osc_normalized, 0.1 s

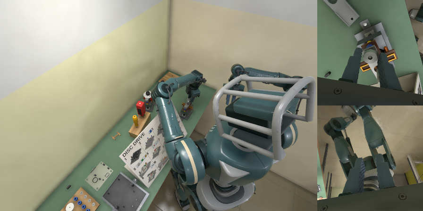R 321 -235 195, -46 18 -87, -36 -93 0, 20. L 475 -46 134, 0 0 -100, -100 1 0, 28. Base. Camera -100 368 958, 57 -18 -80, -31 -95 -1

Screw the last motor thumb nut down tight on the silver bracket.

[0.000, 0.000, 0.000, 0.000, 0.000, 0.000, 0.64, -0.001, 0.000, -0.002, 0.000, 0.000, -0.005, 1.00, 0.000, 0.000, 0.000]
